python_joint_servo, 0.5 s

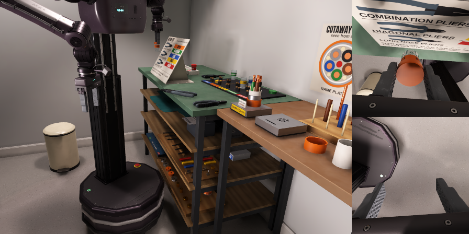R joints 47 82 -91 133 -59 -33 102, 228 -280 882, 0 0 -100, 50 -87 0, 75. L joints 2 138 -146 117 38 28 123, -182 499 1082, 0 0 -100, 86 -50 0, 39. Torso joints 830. Base. Camera 1093 -754 1187, -61 71 -35, 75 66 2
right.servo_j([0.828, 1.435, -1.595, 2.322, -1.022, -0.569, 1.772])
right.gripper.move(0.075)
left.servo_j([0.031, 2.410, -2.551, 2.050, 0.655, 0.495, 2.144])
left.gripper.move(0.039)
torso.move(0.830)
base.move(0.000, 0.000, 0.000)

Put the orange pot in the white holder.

right.servo_j([0.828, 1.435, -1.594, 2.320, -1.023, -0.566, 1.770])
left.servo_j([0.027, 2.412, -2.549, 2.055, 0.655, 0.494, 2.143])
left.gripper.move(0.029)
base.move(-0.084, 0.051, -0.004)
